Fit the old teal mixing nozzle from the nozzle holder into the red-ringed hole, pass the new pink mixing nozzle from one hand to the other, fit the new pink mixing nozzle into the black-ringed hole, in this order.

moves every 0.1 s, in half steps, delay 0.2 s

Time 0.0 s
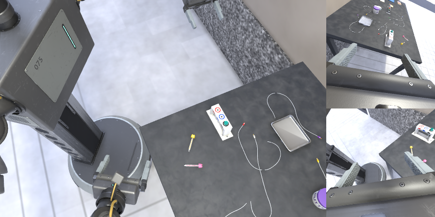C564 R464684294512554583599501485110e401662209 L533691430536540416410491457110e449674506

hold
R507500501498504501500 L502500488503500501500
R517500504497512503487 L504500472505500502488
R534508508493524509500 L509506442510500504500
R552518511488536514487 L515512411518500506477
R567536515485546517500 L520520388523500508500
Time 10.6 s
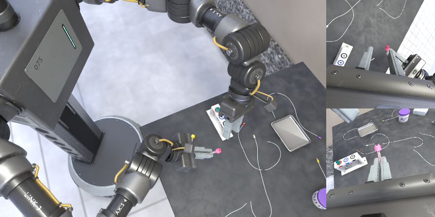C564 R528708305586550510513498401005e449659233 L541691314491587452429461442038e507630394

R521470498502492462500 L500482474499498507500e473480446
R519474499500492470500 L502484480498496505500e479488459
R513482501500494478500 L502488484497498503500e485492474
R507492501499498487500 L500494494499500503500e493494488
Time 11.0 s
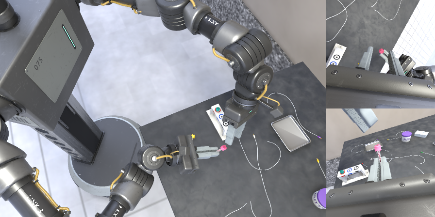C564 R533702305595527516518494402005e443670232 L542687308487586451432457441038e502625383

Le498498496
L500500500
hold
L500500500500500500497
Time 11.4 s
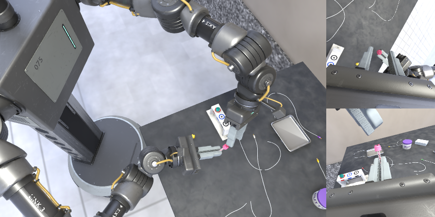C564 R534700305596520517519492402005e442673233 L542686307486586450433455441038e500624379

L497504499501500502497
L497510499499500503497
L491520495500500504500
L486530493500500504495
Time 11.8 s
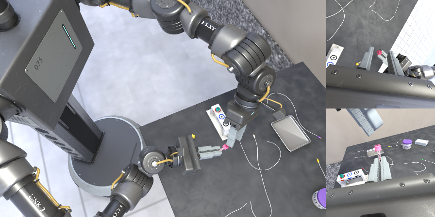C564 R534700305596520517519492402005e442673233 L541687306486586451433455441032e499624378

L484532494
L488526496
L491516499
L496506500
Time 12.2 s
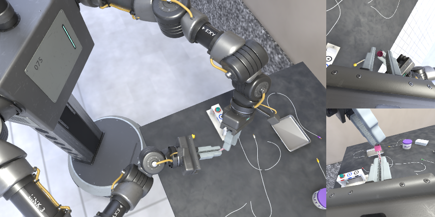C564 R534701305596520518519493402005e442673233 L539693305484585450434453441027e500628379

hold
hold
L500500500500500500473
hold
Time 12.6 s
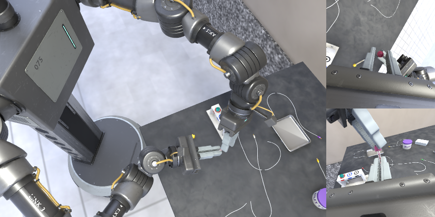C564 R534700305596520517519492402005e442673233 L538694305484585450434453441027e501630380

hold
hold
hold
hold
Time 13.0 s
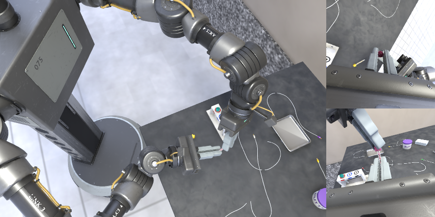C564 R534701305596520518519493402005e442673233 L538694305484585450434453441014e501630380

hold
hold
R498498501500500500525
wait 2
R496498500
R481496497
R465494493
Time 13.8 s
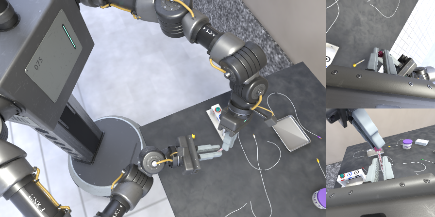C564 R534700305596520518519493402019e442673233 L538694305484585450434453441013e501630380

R448490485499500503500 L500500504
R442490481498498505500 L501500513502502495500
R458494476498498512500 L507502532503506486500
R477500475497498519500 L513508551504510479500
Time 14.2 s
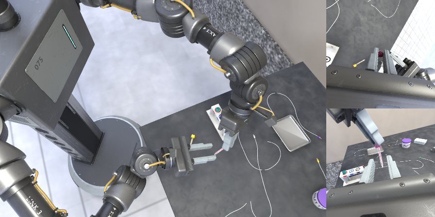C564 R527699303596521518520492402030e438674230 L538694305484585450434453441013e501630381

R490504476495498524500e499414466 L519516568506512474500
R491506473494496526500 L521526576507512469500
R490508470494496528500 L519532577506514467500
R487506469494498528500 L518536575508514466500
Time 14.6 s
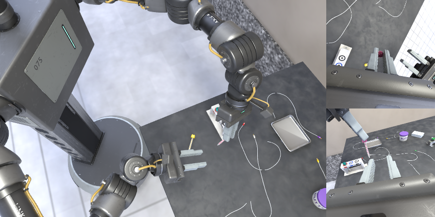C564 R520699298592533519522493403030e434662222 L541696315494589454424466444013e508631396

R487506469494498528500 L517538571508514468500
R490506472494496528500 L517540567506512472500
R494506481494496526500 L514538548504508479500
R495506489493498525500 L508534529504506488500
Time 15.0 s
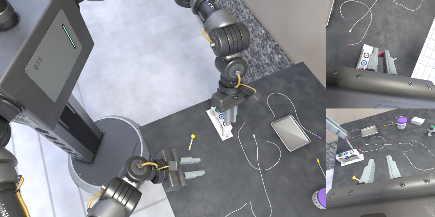C564 R518700291584551519526494404030e435645219 L545704331512590459413489451013e512634416

R495504493495500519500 L503524512
R496502495498500512500 L502516504
R497502499499500507500
R500500500499500503500
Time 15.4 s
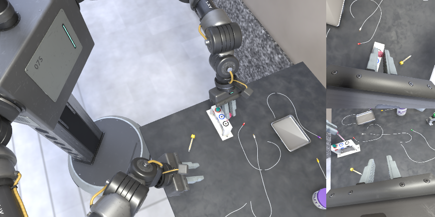C564 R517701288573565518529494404030e438634221 L547711339520589460411500455013e512638423

hold
L500500500
hold
hold
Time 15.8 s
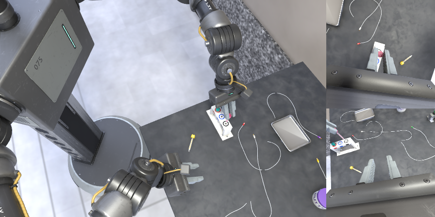C564 R517701288572567518529495404030e439633221 L547712339520589460411500455013e512639423

R498502501499500503500 L499504498
R498502501499498507500 L499508498
R498502501497498514500 L500516500
R496502502497498519500 L500520500
R496504502495496524500e524464522 L498524501
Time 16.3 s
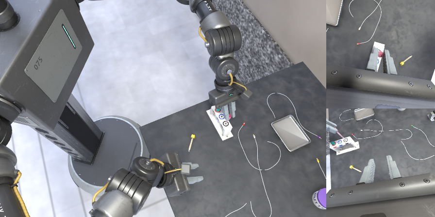C564 R516702288570569518529495405030e440632222 L547713338520589460411500455013e512639423

R496504500495496524500 L499526503
R493502499495498524500 L500532500
R493502499496498526500 L500536500
R495502498495498524500 L500538500
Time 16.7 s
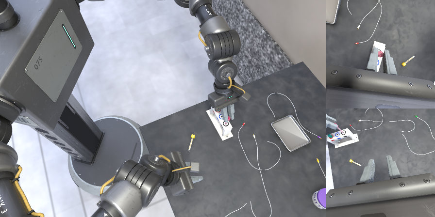C564 R516702288558580517532497405030e445626226 L547718339520590460411500455013e512643423

R496504500494498522500 L500536500
R496502502496498517500 L500526500
R496500502498498510500 L500518500
hold
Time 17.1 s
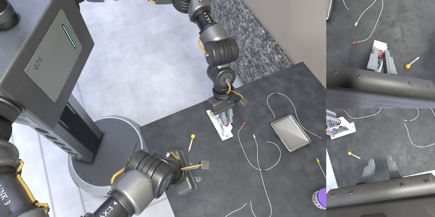C564 R514703288543589515534499406030e450621231 L547726338520589460411500455013e512648422

R499500498499500503500
hold
L500504500
hold
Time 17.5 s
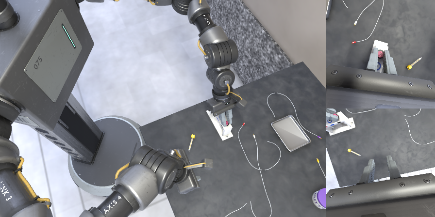C564 R514703288538591514535500406030e451620233 L547728338520589460411500455013e511649422

hold
L500502500500500500513
hold
L500498500
L500488500
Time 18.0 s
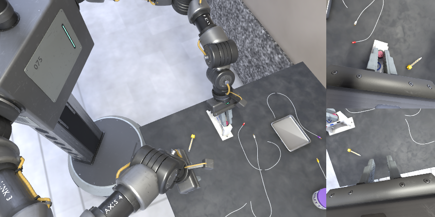C564 R514703288538592514535500406030e451620233 L547728338520589460411500455013e512649422

L499466503
L495446509500500500534
L486430523
L480422541
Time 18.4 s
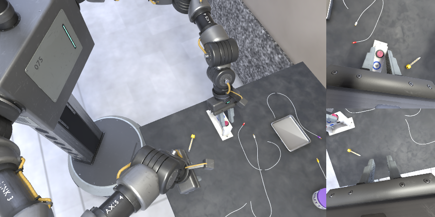C564 R514703288538592514535500406030e451620233 L547725338520589460411500455026e512647422

L473428555
L470442562
L475460549
L484476530
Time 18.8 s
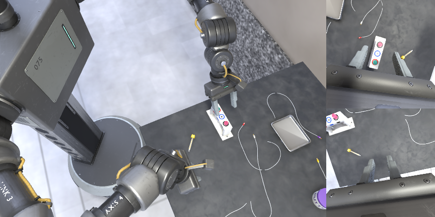C564 R514703288538592514535500406030e451620233 L543709346520589460411500455060e512638433

L492490512
L497496503
hold
hold
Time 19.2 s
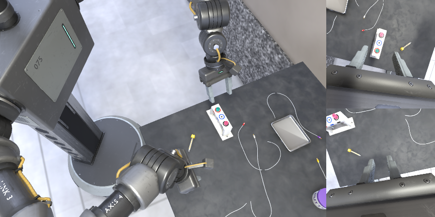C564 R514703288538592514535500406030e451620233 L539703354520589460411500455060e511634441

L501500502
hold
hold
hold
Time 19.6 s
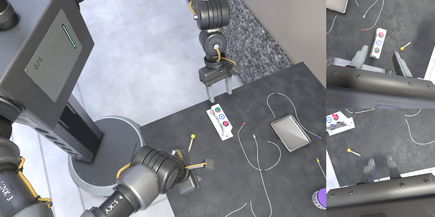C564 R514703288538592514535500406030e451620233 L539703354520589460411500455060e511634441

hold
hold
hold
hold
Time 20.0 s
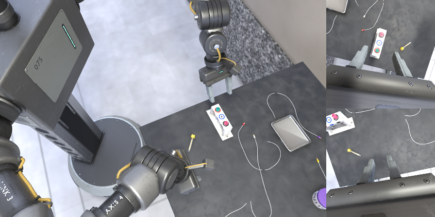C564 R514703288538592514535500406030e451620233 L539703354520589460411500455060e511634441

hold
hold
hold
hold
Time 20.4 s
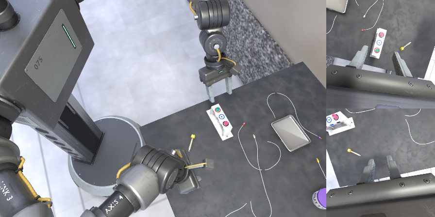C564 R514703288538592514535500406030e451620233 L539703354520589460411500455060e511634441

done
